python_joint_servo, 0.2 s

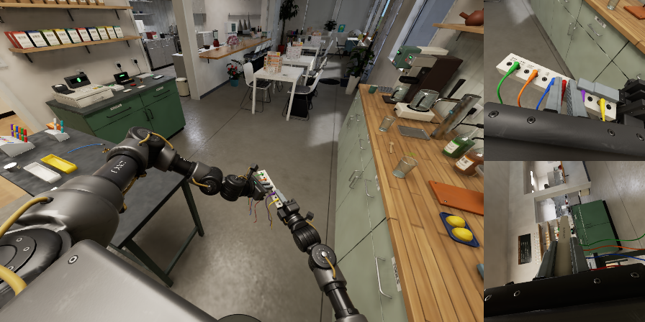R joints 18 -2 -31 73 -14 3 -82, 617 81 119, 71 71 1, 0 1 -100, 19. L joints 77 38 -120 105 11 -35 -93, 618 124 152, 72 -48 -50, -56 -83 0, 10. Torso joints 822. Head 24 41. Camera 127 35 726, 69 31 -66, 41 -91 0
right.servo_j([0.314, -0.028, -0.547, 1.270, -0.251, 0.058, -1.440])
right.gripper.move(0.019)
left.servo_j([1.349, 0.655, -2.097, 1.828, 0.189, -0.612, -1.620])
left.gripper.move(0.010)
torso.move(0.822)
head.move(0.420, 0.721)

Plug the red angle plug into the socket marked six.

right.servo_j([0.313, -0.028, -0.546, 1.269, -0.251, 0.064, -1.440])
right.gripper.move(0.000)
left.servo_j([1.351, 0.656, -2.096, 1.834, 0.187, -0.616, -1.619])
